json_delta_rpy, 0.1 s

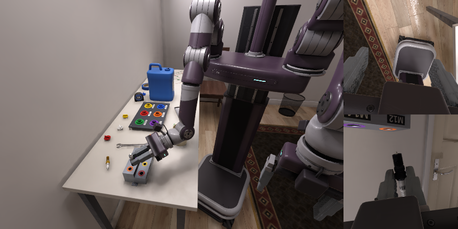R 571 -223 128, 83 -49 -28, 45 87 -19, 17. L 510 222 249, 0 0 -100, 0 -100 0, 94. Base. Camera 796 121 589, -67 -49 -56, -58 82 -2

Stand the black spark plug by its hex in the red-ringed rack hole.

{"right": {"position": {"x": -2.6, "y": 4.3, "z": -7.3}, "rotation": {"roll": 2.3, "pitch": -1.4, "yaw": -2.2}, "grip": 0.00}}
